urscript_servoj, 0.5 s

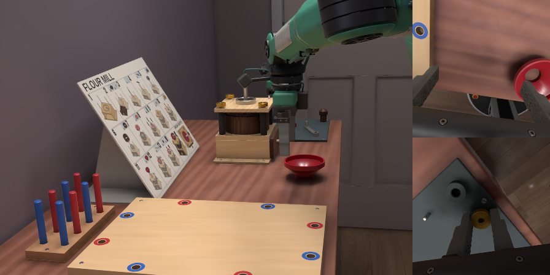R joints 96 69 -121 105 -95 65 -113, 514 -433 836, 0 0 -100, -50 -87 0, 24. L joints 99 59 -112 130 -96 76 -109, 428 248 925, 0 0 -100, -1 -100 0, 110. Torso joints 639. Base. Camera 317 1379 1253, 24 -93 -26, -97 -24 -6
servoj([1.6673, 1.2025, -2.1055, 1.8344, -1.6606, 1.1288, -1.9790]) # right
rq_move(199) # right
servoj([1.7321, 1.0218, -1.9618, 2.2736, -1.6706, 1.3241, -1.9048]) # left
rq_move(0) # left
set_torso([0.639])
set_base([0.000, 0.000, 0.0000])

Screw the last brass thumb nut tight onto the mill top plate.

servoj([1.7209, 1.1635, -2.0586, 1.9226, -1.6378, 1.2184, -2.1895]) # right
rq_move(254) # right
set_base([0.000, 0.000, 0.0002])
